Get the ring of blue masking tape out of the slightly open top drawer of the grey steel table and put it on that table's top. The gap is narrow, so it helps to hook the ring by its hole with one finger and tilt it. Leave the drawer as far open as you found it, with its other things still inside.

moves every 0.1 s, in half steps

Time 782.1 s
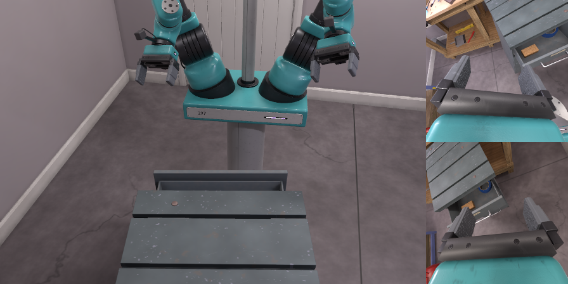C540 R454656509481558421407515533094 L581642489480548415420542543094

R500500500500500500460 L500500500500500500460
R502502494500500500460 L493506496501502498460
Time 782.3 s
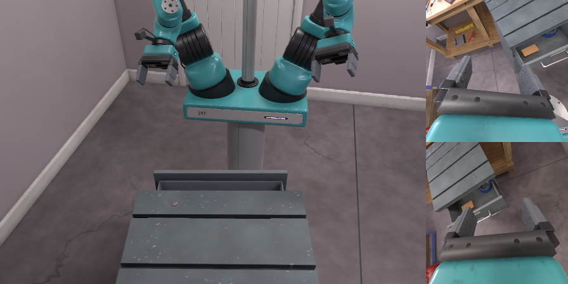C540 R454656508481558420407515533084 L581642489480548415420542543085

R505506486502498501460 L482518490504504495460
R509512471503496503467 L465536480508510491460
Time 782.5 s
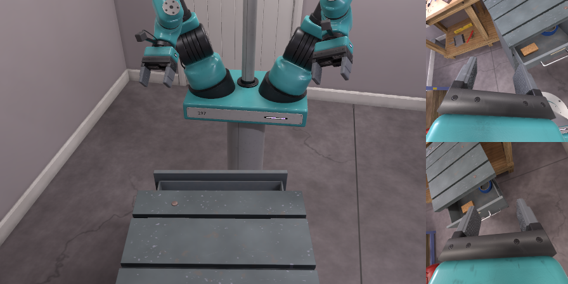C540 R455656507481558421407515533070 L579644488480550416421543544072

R515520455506494502500 L446554471512514486460
R522528442506492502500 L433568470513516482467
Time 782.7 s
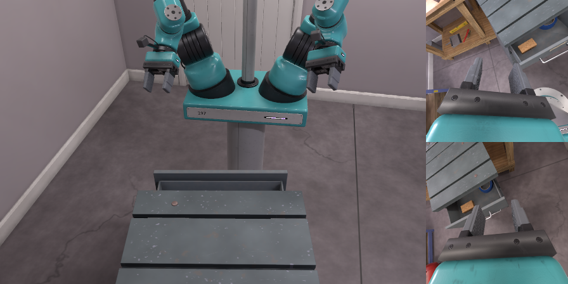C540 R457659501483560422406513530048 L572651485478556420427545552049

R524534436506490505500 L427574474513518482500
R527536436506490505500 L428576479512520484500
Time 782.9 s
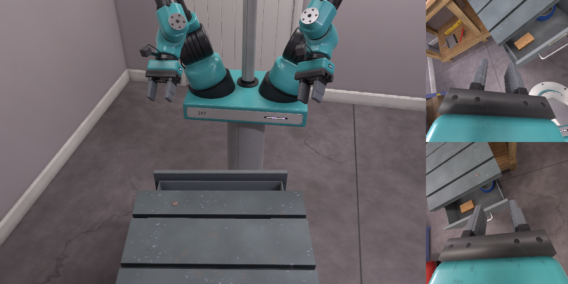C540 R460663494484561423404510527046 L564659482476561424434547559031

R528540437507490504500 L427578484513520482500
R530544441506490502500 L427578489511520481500
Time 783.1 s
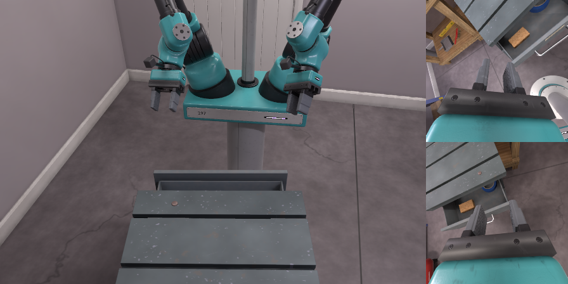C540 R463668487487563424403508524046 L555668480475566429442549566030

R530548441506490502500 L429578493510520482500
R530548444507490504500 L431580500510522482500
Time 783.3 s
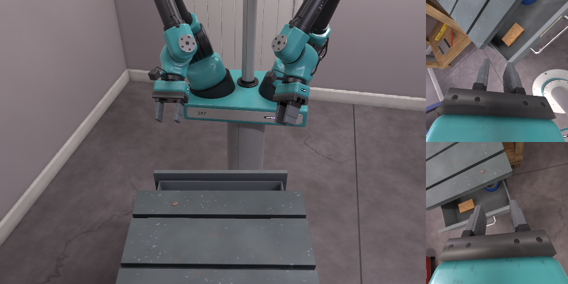C540 R466673480489565425402507520046 L548677480475570434451550572030

R532550448507490504500 L432582505510522482500
R532554451506490502500 L433582510507520483500
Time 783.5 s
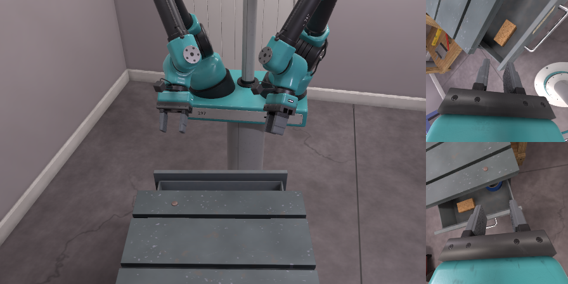C540 R470679475491567426402505517046 L540686481475574438461550577030

R534556452506492502500 L434584514507520483500
R534556458505492504500 L439584521507522483500
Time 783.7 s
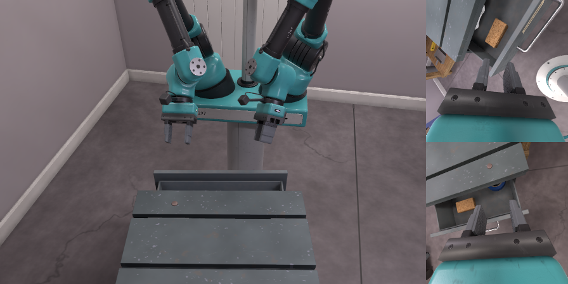C540 R473685470492569428401503514046 L533695482475578442470551581030

R536560459506490502500 L442586524507522483500
R533560462506490502500 L444584528506520484500
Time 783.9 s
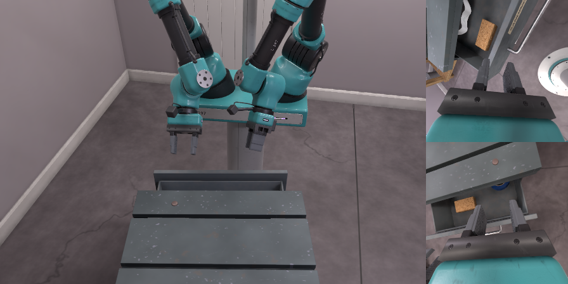C540 R477692465494570429401502510046 L527705485476581446481550584030

R532558467506492502500 L447586533506522484500
R529552473504492501500 L453582536508520485500
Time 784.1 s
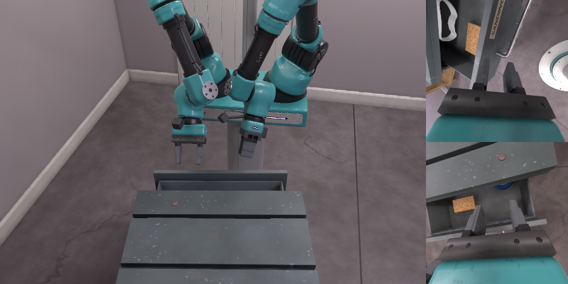C540 R480698462495572430400501507046 L521715489477583450491549587030

R524542479504494501500 L461572532506518487500
R516530485 L473552524504514490500
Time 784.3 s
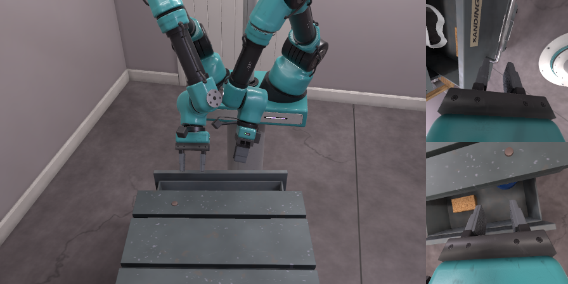C540 R483702459496573431400500506046 L517722493478586453498548588030

R509520492502498501500 L484534518502510494500
R505510497 L494518510
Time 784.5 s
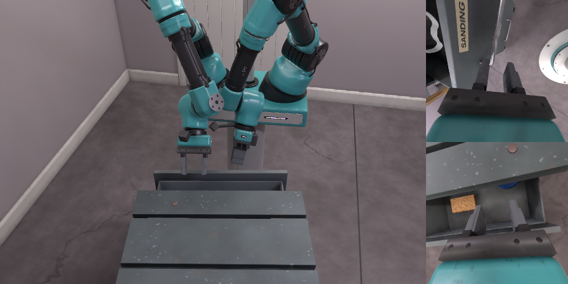C540 R484704459496573432400500505046 L516725494478586454502547588030

L497506503501502498500
hold
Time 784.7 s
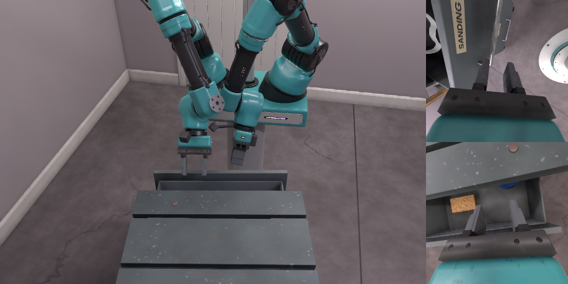C540 R484704459496573432400500505046 L515725494478586455502547588030

L500500500
hold
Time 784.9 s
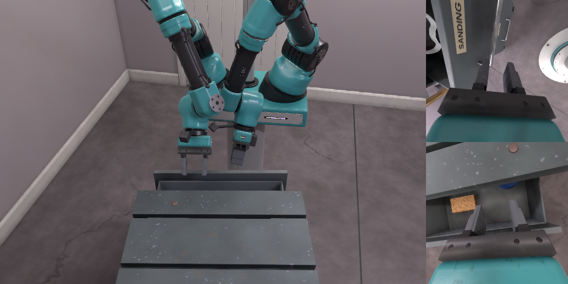C540 R484704459496573432400500505046 L515725494478586455502547588030

L497506492
L492514482
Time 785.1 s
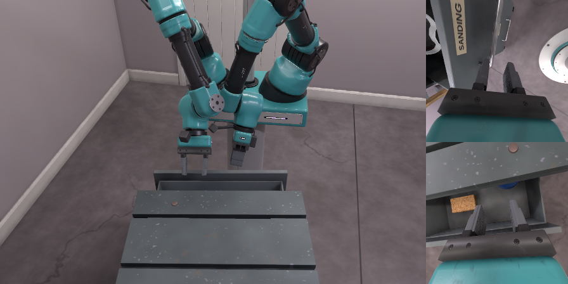C540 R484704459496573432400500505046 L515726493478586455502547588030

L485526471
L480540462
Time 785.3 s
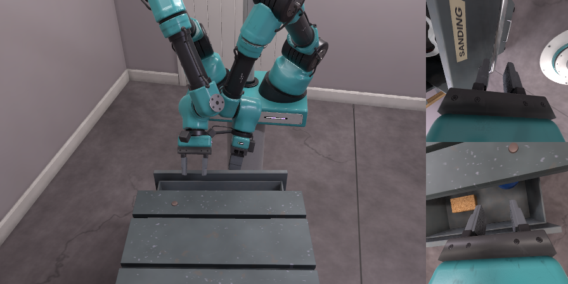C540 R484704459496573432400500505046 L513730490478586455502547588030

L481544464
L486540474
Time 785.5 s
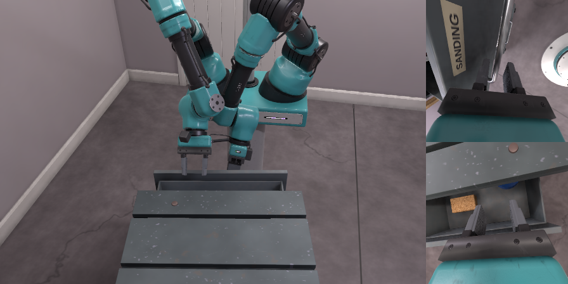C540 R484704459496573432400500505046 L511734486478587455502547588030

L490528484
L495518490500500500471
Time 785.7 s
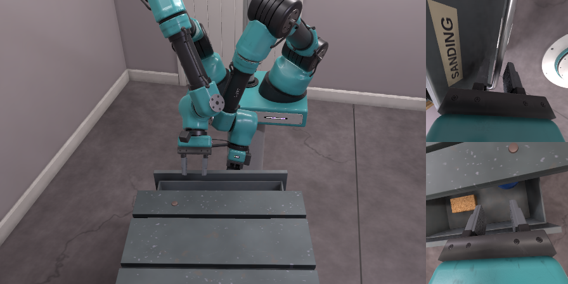C540 R484704459496573432400500505046 L510737485478587455502547588029

L498508496
L498504499
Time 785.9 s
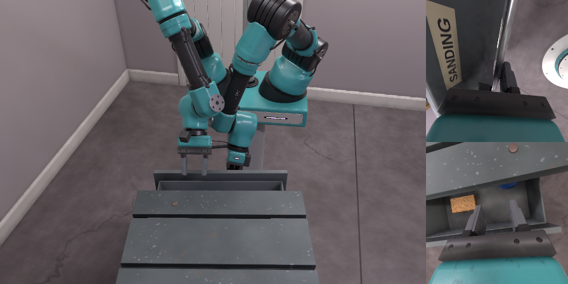C540 R484704459496573432400500505046 L510738484478587455502547588013

L498502499
hold
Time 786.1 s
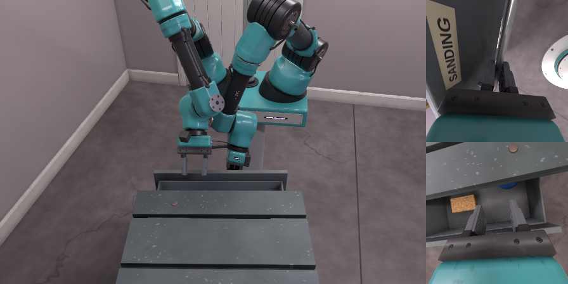C540 R484704459496573432400500505046 L510738484478587455501547589012

hold
L499502507
L500502518
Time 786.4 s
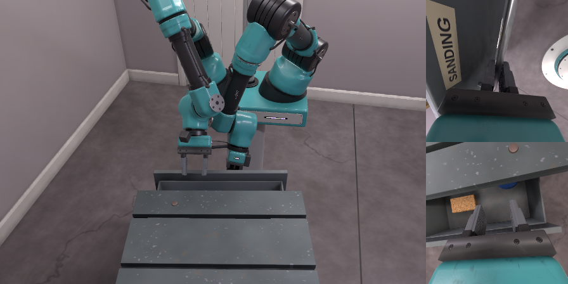C540 R484704459496573432400500505046 L510738484478586455501547588012

L500502540
R500502500 L501502557
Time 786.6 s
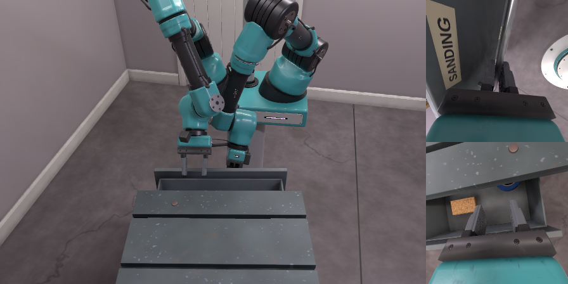C540 R484704459496573432400500505046 L510738488478586454501547588012

R501512498 L501502572
R500528497 L501502584
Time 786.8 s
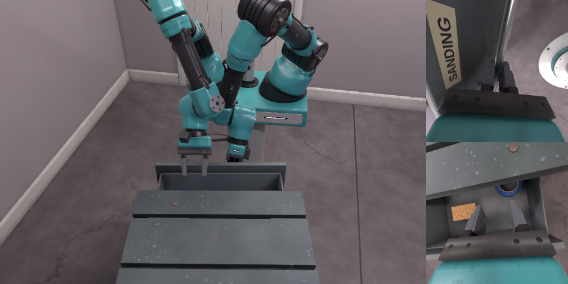C540 R484705459497573432400500505046 L510738495478586454501547588012

R500552494 L502502589
R499572492 L503502585
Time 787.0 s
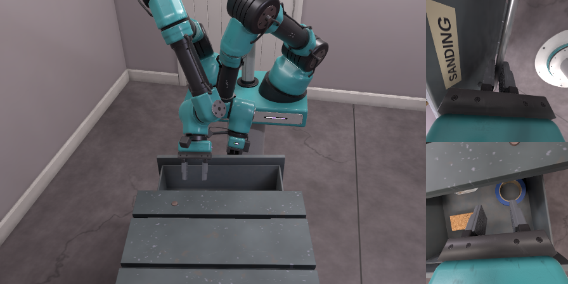C540 R484711458497573432400500505046 L510738505477586454501547588012

R501584490 L502502576
R501586490 L502502565
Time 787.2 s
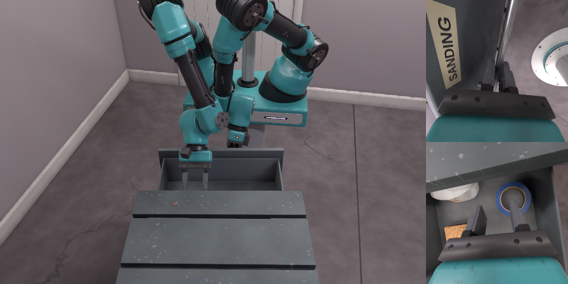C540 R484720457497573432400500505046 L511738513477586454501547588012

R501576490 L503502545
R501560493 L502502528
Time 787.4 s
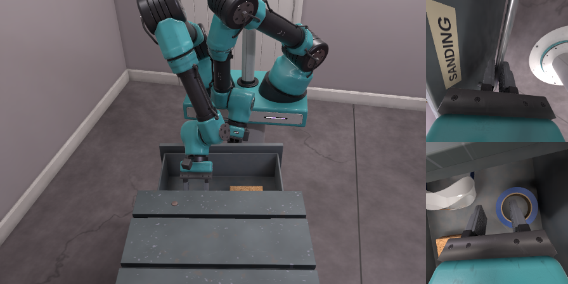C540 R484728456497573432400500505046 L511738518477586454501547588012

R500542497 L501502514500500497500
R500526497
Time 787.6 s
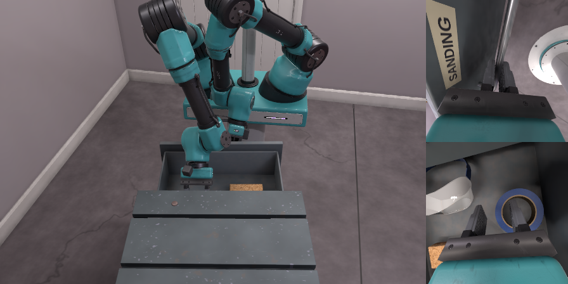C540 R484733455497573432400500505046 L511738520477586454501547588012

hold
R500502500
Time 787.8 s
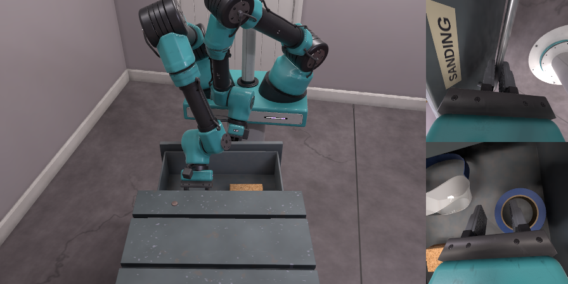C540 R484735455497573432400500505046 L511738520477586454501547588012

hold
hold
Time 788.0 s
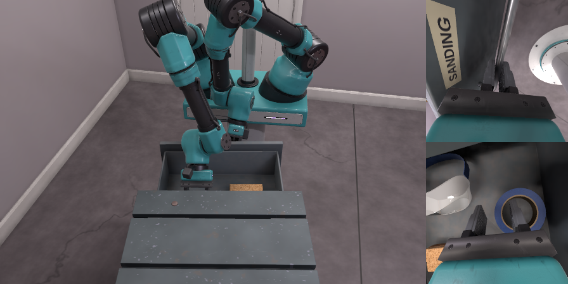C540 R484735455497573432400500505046 L511738520478586454501548588012

R500514500
R500530500
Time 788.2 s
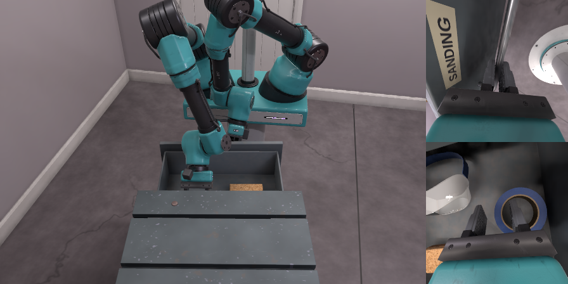C540 R484737455497573432400500505046 L511738520478586454501547588012

R501538498
R501536498
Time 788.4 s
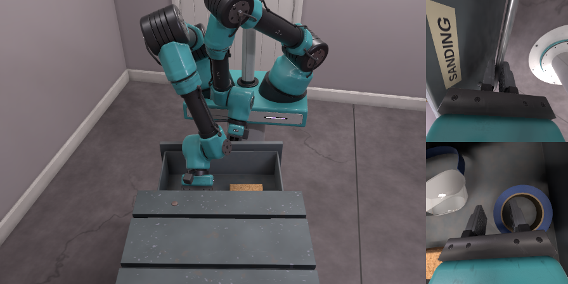C540 R484741455497573432400500505046 L511738520478586454501547588012

R498528499
R497516500500500500460
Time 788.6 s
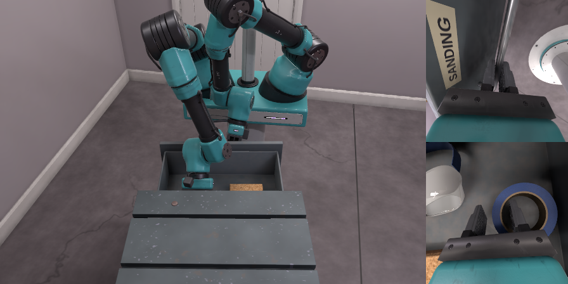C540 R484744455497573432400500505046 L511738520478586454501547588012

R500508500500500500460
R502504501500500500460
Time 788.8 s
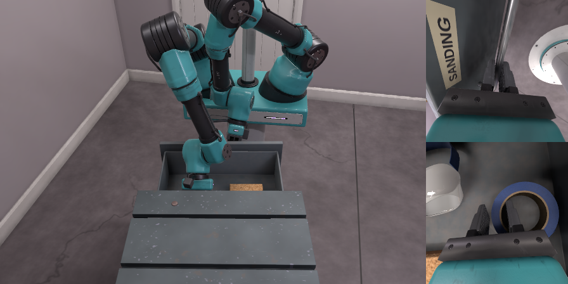C540 R484744455497573432400500505030 L511738520478586454501547588012

R500502500500500500466
R500500500
